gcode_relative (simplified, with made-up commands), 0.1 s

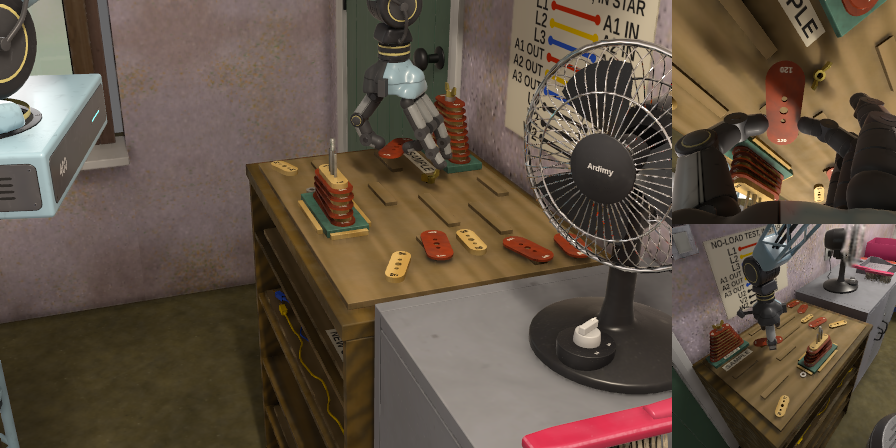R 653 488 89, 2 0 -100, 88 -48 2, 36, tips 0 -32 158, 30 94 176, 0 27 160, -30 102 174. Camera 443 -1026 642, 6 90 -42, 100 -7 -1

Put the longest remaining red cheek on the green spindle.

G91 G1 X-10.5 Y-12.6 Z15.3 A0.1 B0.0 C4.0 S20.8
